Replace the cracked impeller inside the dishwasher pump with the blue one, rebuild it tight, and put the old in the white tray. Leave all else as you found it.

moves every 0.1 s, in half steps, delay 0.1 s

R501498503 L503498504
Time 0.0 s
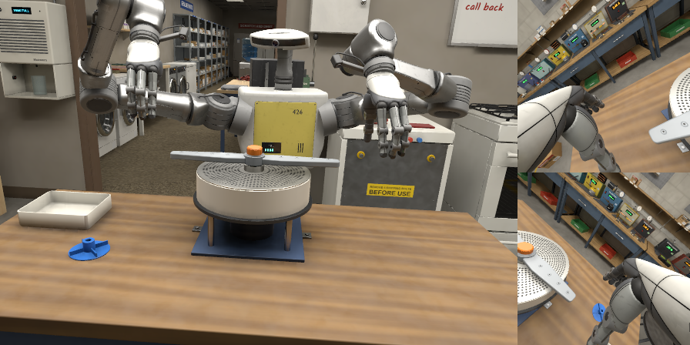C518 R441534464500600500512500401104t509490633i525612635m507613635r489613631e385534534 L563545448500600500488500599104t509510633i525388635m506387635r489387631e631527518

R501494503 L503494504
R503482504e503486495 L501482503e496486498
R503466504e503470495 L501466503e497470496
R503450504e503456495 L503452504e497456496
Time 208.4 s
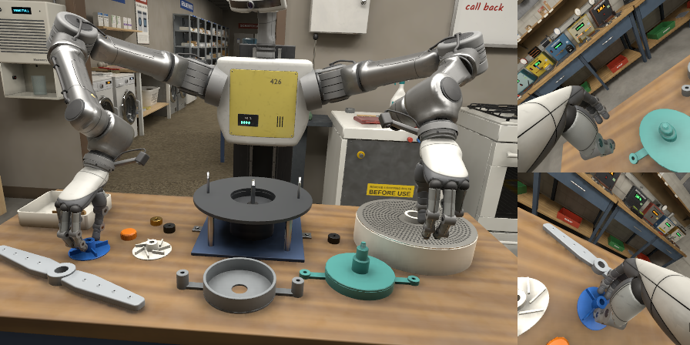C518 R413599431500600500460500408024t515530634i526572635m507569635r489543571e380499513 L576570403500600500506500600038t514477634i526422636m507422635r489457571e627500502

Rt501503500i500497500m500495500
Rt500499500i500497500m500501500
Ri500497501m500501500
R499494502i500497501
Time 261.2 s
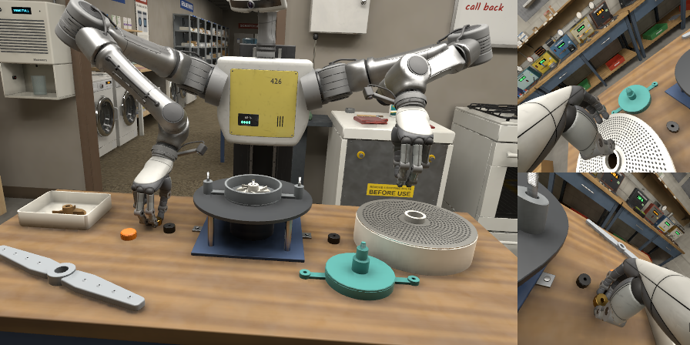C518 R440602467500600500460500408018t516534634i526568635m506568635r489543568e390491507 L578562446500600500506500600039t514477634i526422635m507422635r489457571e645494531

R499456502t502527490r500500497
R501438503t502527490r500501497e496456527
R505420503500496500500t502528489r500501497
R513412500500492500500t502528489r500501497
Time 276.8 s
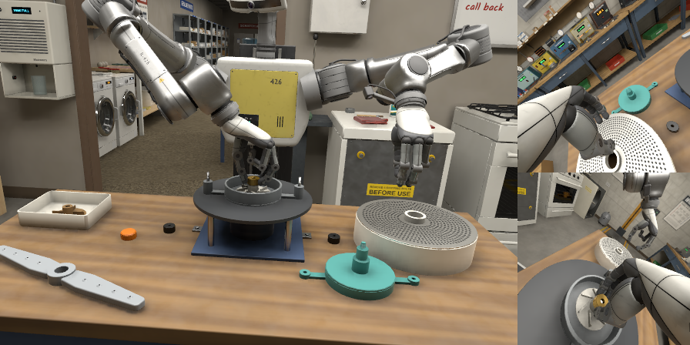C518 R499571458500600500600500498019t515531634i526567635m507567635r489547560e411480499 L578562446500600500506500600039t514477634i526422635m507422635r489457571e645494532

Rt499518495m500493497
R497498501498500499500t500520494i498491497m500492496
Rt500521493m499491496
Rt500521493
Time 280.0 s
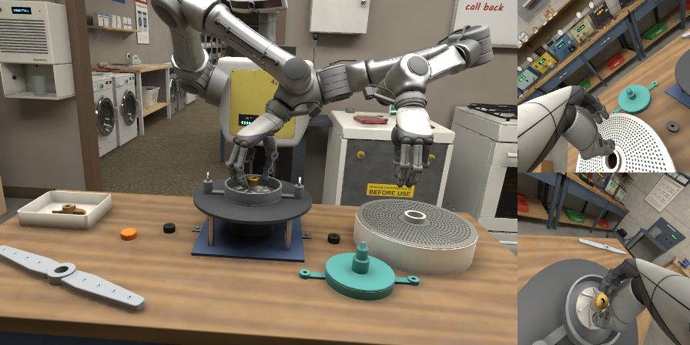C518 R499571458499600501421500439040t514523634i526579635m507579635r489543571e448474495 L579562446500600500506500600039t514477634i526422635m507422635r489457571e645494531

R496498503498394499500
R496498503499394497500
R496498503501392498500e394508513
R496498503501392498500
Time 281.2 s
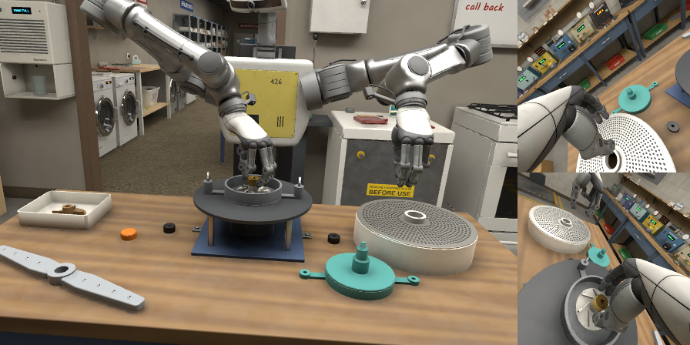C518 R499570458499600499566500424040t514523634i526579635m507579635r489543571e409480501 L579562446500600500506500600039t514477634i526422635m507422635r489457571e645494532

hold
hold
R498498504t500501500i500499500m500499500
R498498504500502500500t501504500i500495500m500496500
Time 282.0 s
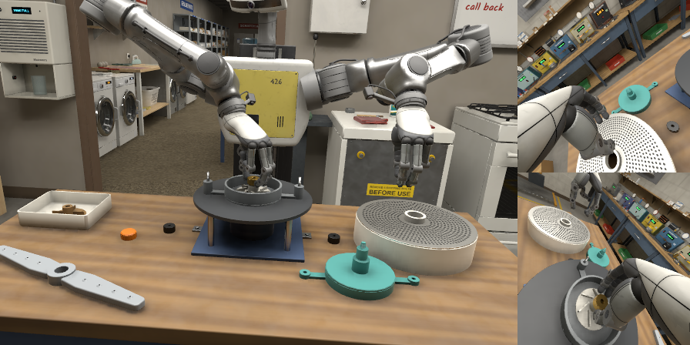C518 R499570458500600500565500424030t515527634i526573635m507574635r489543571e409480501 L578562446500600500506500600039t514477634i526422635m507422635r489457571e645494532

R499500502500506500500t500503500i500495500m500496500
R499498502500510500500t500503500i500495500m500496500
R499498502500522500500t500499500i500495500m500496500
R498500504500540500500i499500500m500496500
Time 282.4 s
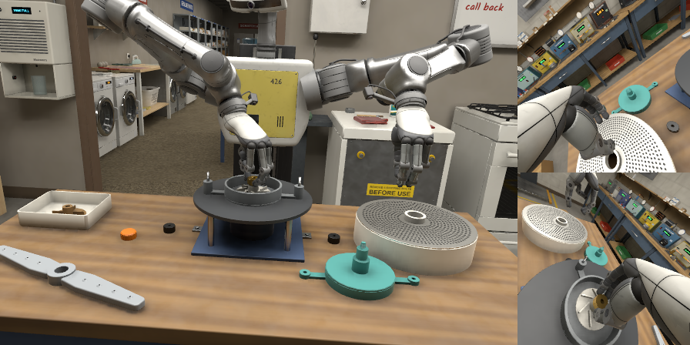C518 R499570458500600500558500418023t515529634i526568636m507569635r489543571e411478501 L578562446500600500506500600039t514477634i526422635m507422635r489457571e645494532

R498500504500572500500t500501500i499498500m500501500e568466493
R498500504499600502500t501509498i499495498m500497498r500500499
R498498504499614502500t502517496i499490497m499493497r500500497
R498498504499616502500t502521494i498487496m499490496e618488482
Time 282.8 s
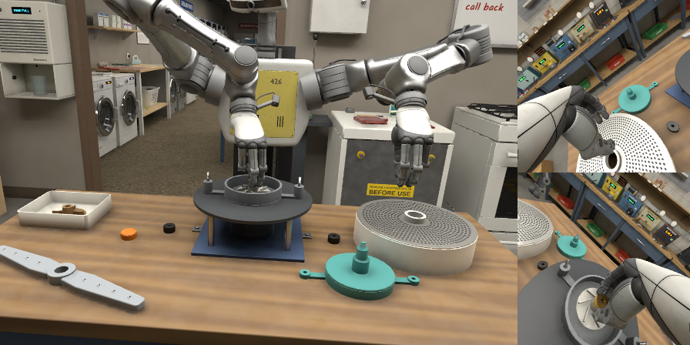C518 R499571458500600500499500400021t515531634i526567636m507569635r489543570e428472498 L579562446500600500506500600039t514477634i526422635m507422635r489457571e645494532

R498498504501616503500t502520494r500500497
R498498504501616503500t502520494m500490496r500500497
R498498504501618503500t501520494r500500497e594526481
R498498504501616503500t501520494r500500497
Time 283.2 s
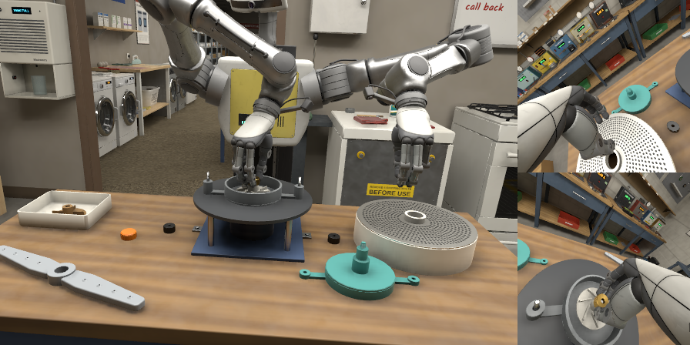C518 R499571458501600500425501433020t515531634i526567636m507568635r489543566e448474495 L579562446500600500506500600039t514477634i526422635m507422635r489457571e645494531

R498498504501616503500t501520494m500491497r500501497
R498498504500616500500t501520494r500501497
R498498504500614500500t501520494r500501497
R498498504502614501500t501520494e518554477
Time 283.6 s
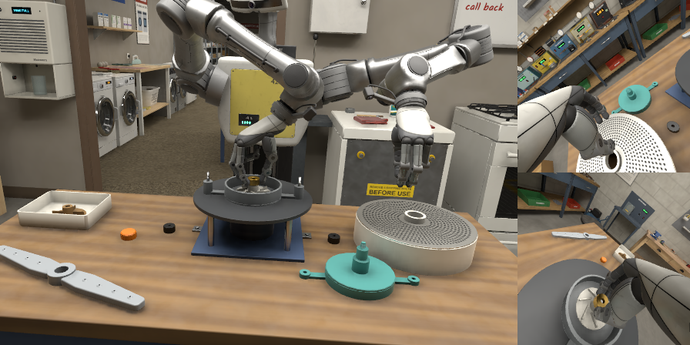C518 R499571458500600500401500510020t515532634i526567636m507568635r489544562e457483490 L578562446500600500506500600039t514477634i526422635m507422635r489457571e645494531

R498498504502614501500t501520494r500501498
R500498504500616500500t501520494
R498498504500616500500t501520494r500502499
R498498504501614498500t501520494i498487496
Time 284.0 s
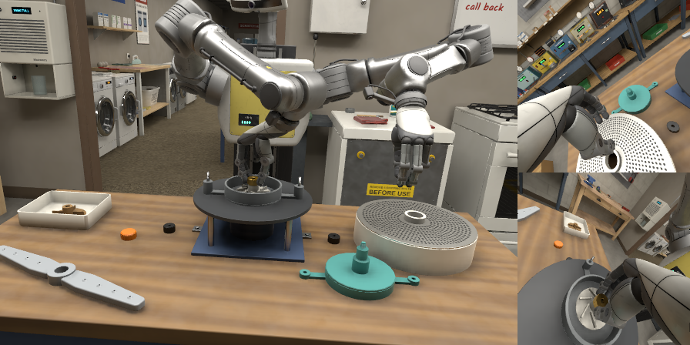C518 R499571458500600500440500580020t515532634i526567636m507568635r489546561e454493486 L578562446500600500506500600039t514477634i526422635m507422635r489457571e645494532

R499496502501614498500t501520494e438526490
R499496502500616500500t501520494
R499496502500616500500t501519494
R498496504499616497500t501519494m499490496e403488513
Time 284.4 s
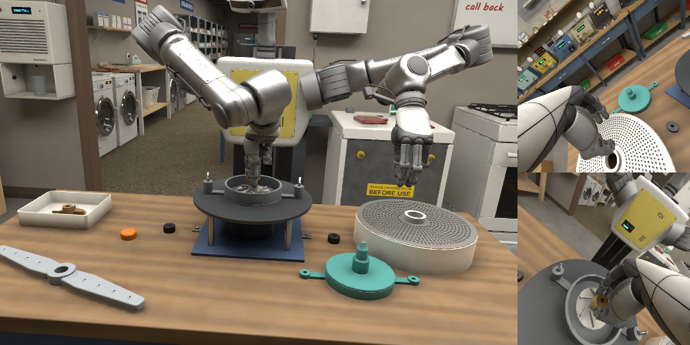C518 R499571458499600500518500598019t516532634i527567636m507568635r489547560e438495486 L578562446500600500506500600039t514477634i526422635m507422635r489457571e645494532

R498496504499616497500t501519494
R499496502501616498500t501520494
R499496502501616498500t501520494
R499496502498612499500t501520494m500491496
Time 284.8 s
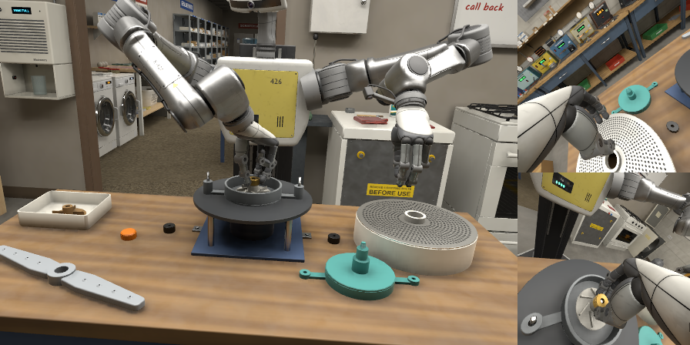C518 R499571458499600500585500553019t515532634i527567636m507568635r489547560e419489492 L578562446500600500506500600039t514477634i526422635m507422635r489457571e645494532

R499496502498592499500t501520494e452456539
R497496501499568497500t501520493
R497496501499546497500t501520493
R499496502498528499500t501520493
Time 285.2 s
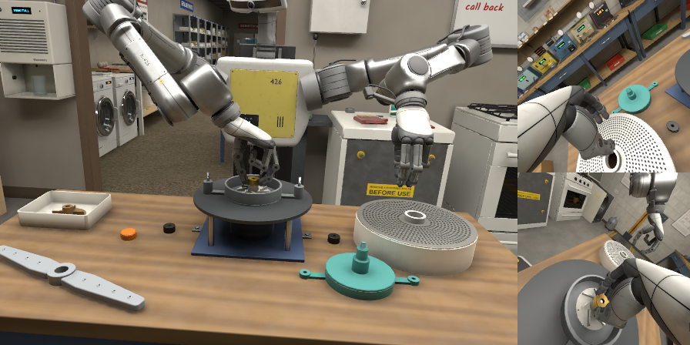C518 R499571458500600500600500503019t515531634i527566636m507567635r489547560e411481499 L579562446500600500506500600039t514477634i526422635m507422635r489457571e645494532

Rt501521494
Rt501517495i497490496m499493497
R497496501t501517495
Rt501519494
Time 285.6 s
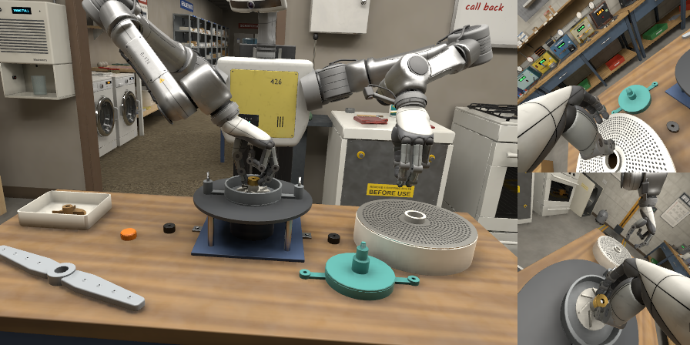C518 R499571458500600500600500497020t515531634i526567636m506567635r489547560e411480500 L578562446500600500506500600039t514477634i526422635m507422635r489457571e645494532

Rt501515496i499491497m500494497
Rt500505499i500497499m500498499
Rt500499500i501500500m501500500
R499496502500496500500t500499500i499500500m500501500
R499498502500492500500t500499500i499500500
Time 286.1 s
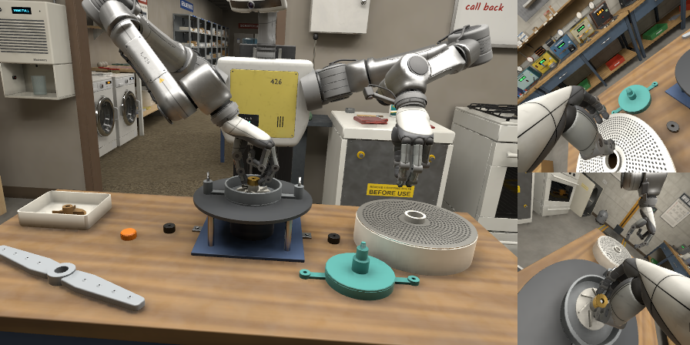C518 R499571458500600500600500498022t515530634i527568636m507569635r489547560e411480500 L578562446500600500506500600039t514477634i526422635m507422635r489457571e645494532

R499498502500482500500t500499500i499501500m500501500
R496498503500468500500t500497500i500503500m500503500
R497500501500438500500t499494499i500509499m500507500r500499503
R499500502500410500500t499493500i500511499m500509500r500499506
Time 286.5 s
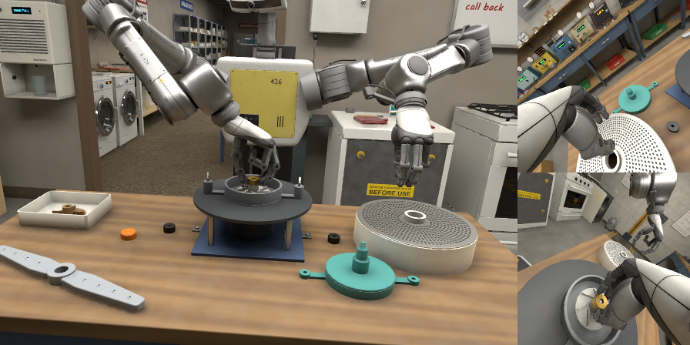C518 R499571458500600500597500523029t515526634i526572636m507572635r489547561e413484496 L578562446500600500506500600039t514477634i526422635m507422635r489457571e645494532

R499500502500394500500t499496500i500507500
R501500503500390500500r500499506e585544457
R500498504500390500500r500498505
R500498504500390500500r500498504
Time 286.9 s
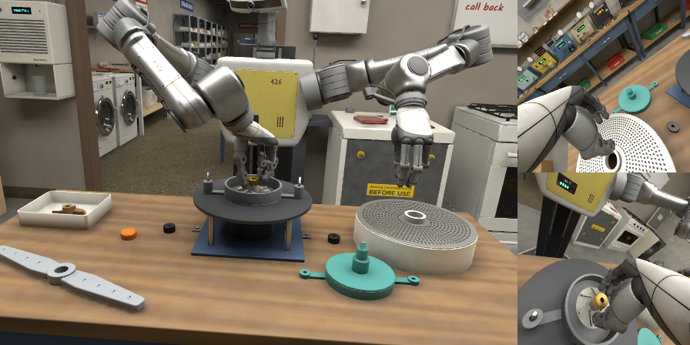C518 R499571458501600499555500584040t514522634i526579636m507579635r489545569e427493488 L579562446500600500506500600039t514477634i526422635m507422635r489457571e645494532

R500498504499392502500
R498500504499392502500r500500501e603512485
R500498504499392502500r500500501
R500498504499390502500
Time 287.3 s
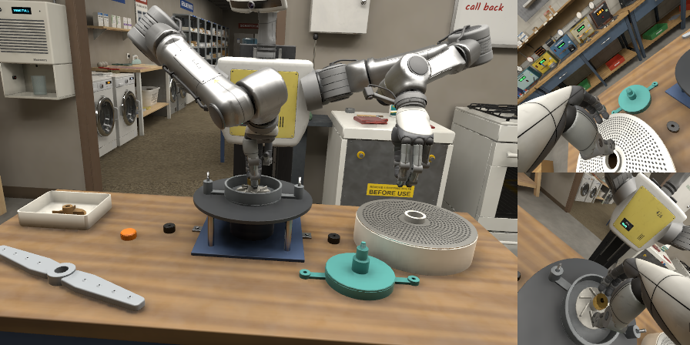C518 R499571458502600500491500600040t514522634i526579636m507579635r489544571e441496485 L578562446500600500506500600039t514477634i526422635m507422635r489457571e645494532

R498498504498390504500
R498500504498390504500e563472513
R498498504498392504500
R498498504499392502500
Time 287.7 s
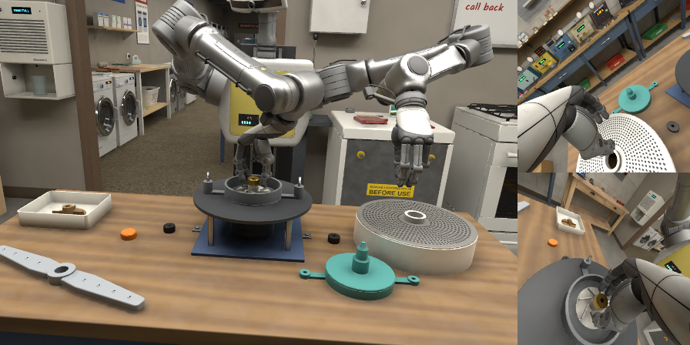C518 R499571458501600501418500558040t514522634i526579636m507579635r489543571e456490488 L578562446500600500506500600039t514477634i526422635m507422635r489457571e645494531

R498498504499390502500
R498498504498390499500
R496498503498390499500e487450523
R496498503498392499500
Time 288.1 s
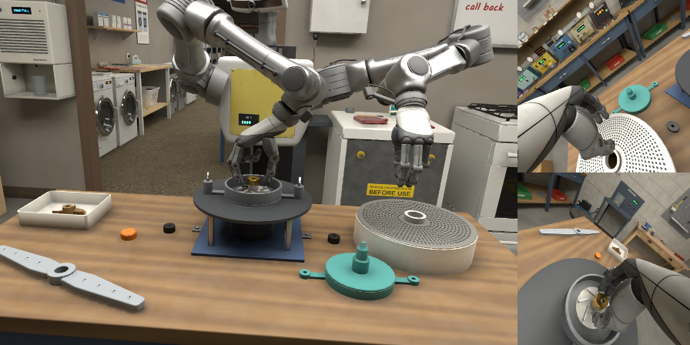C518 R499571458501600501401501483040t514522634i526579636m507579635r489543571e455480492 L578562446500600500506500600039t514477634i526422635m507422635r489457571e645494531

R498496504497392501500
R499496502498392499500
R499498502498392499500
R496498503498394499500e419484516
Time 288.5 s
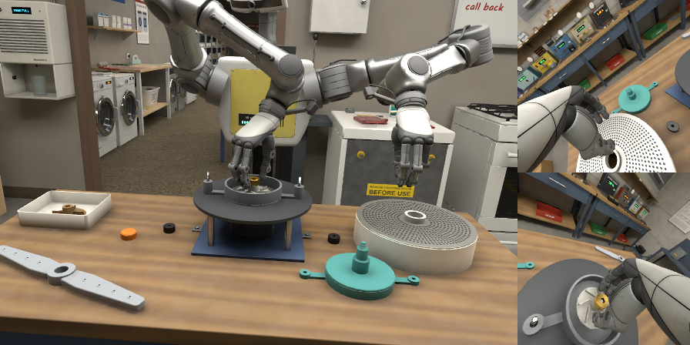C518 R499571458500600500441500419040t514522634i526579636m507579635r489543571e444473495 L579562446500600500506500600039t514477634i526422635m507422635r489457571e645494531

R496498503500392500500
R498496504501392498500e397504515
R498498504501392498500
R496498503499396497500
